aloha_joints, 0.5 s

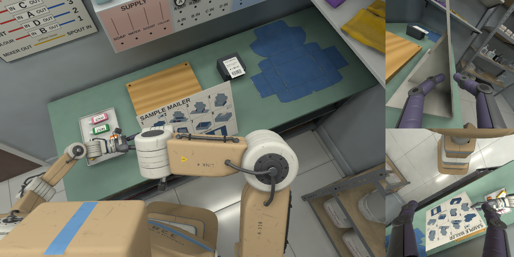R joints 128 1 -87 104 -84 37 105, 280 -48 441, 0 0 -100, 0 100 0, 126, tips 0 -74 146, 0 74 147. L joints 23 31 -38 67 -40 27 137, 449 125 147, 40 -89 -23, -74 -46 49, 16, tips 0 15 146, 0 -17 147. Torso joints 602. Base. Camera 124 -166 1173, 36 10 -93, 16 -99 -4
[0.398, 0.543, -0.659, 1.175, -0.695, 0.463, 2.391, 0.12, 0.000, 0.015, 0.146, 0.000, -0.017, 0.147, 2.229, 0.026, -1.519, 1.812, -1.460, 0.647, 1.839, 1.00, 0.000, -0.074, 0.146, 0.000, 0.074, 0.147, 0.602, 0.000, 0.000, 0.000]

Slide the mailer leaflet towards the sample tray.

[0.365, 0.581, -0.639, 1.208, -0.702, 0.480, 2.391, 0.00, 0.000, 0.010, 0.146, 0.000, -0.006, 0.147, 2.229, 0.026, -1.519, 1.811, -1.460, 0.647, 1.838, 1.00, 0.000, -0.074, 0.146, 0.000, 0.074, 0.147, 0.602, 0.000, 0.000, 0.000]
